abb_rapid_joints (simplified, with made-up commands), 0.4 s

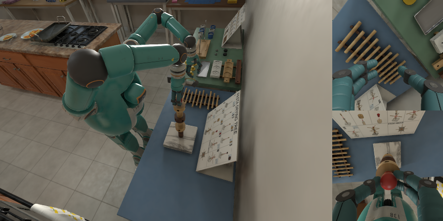R joints 148 43 -118 98 141 -68 151, 400 -30 364, 0 0 -100, -2 -100 0, 22, tips 0 -20 145, 12 19 146, -12 20 146. L joints 81 102 -81 121 -88 65 83, 392 397 190, 17 -1 -99, 71 70 12, 38, tips 0 28 146, 12 -27 147, -12 -27 147. Torso joints 478. Base. Camera 549 -513 902, -27 58 -77, 95 31 -10
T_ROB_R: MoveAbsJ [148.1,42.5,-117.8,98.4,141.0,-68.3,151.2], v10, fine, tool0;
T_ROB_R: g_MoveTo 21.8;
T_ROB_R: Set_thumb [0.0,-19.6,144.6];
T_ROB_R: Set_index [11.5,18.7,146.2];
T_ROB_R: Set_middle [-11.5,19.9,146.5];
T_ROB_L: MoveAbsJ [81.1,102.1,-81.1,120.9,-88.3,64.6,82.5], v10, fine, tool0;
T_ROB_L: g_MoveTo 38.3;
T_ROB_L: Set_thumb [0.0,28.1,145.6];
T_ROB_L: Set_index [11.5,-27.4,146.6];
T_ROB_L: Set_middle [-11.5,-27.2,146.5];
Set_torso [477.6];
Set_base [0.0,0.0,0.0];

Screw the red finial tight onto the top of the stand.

T_ROB_R: MoveAbsJ [143.7,44.3,-111.6,98.3,136.3,-71.3,132.0], v80, fine, tool0;
T_ROB_R: g_MoveTo 27.4;
T_ROB_R: Set_thumb [0.0,-23.1,144.7];
T_ROB_R: Set_index [11.5,22.1,146.5];
T_ROB_R: Set_middle [-11.5,23.2,146.8];
T_ROB_L: MoveAbsJ [81.1,102.1,-81.2,120.8,-88.3,64.5,82.4], v10, fine, tool0;
T_ROB_L: g_MoveTo 38.2;
T_ROB_L: Set_thumb [0.0,28.0,145.5];
T_ROB_L: Set_index [11.5,-26.9,146.5];
T_ROB_L: Set_middle [-11.5,-26.6,146.4];
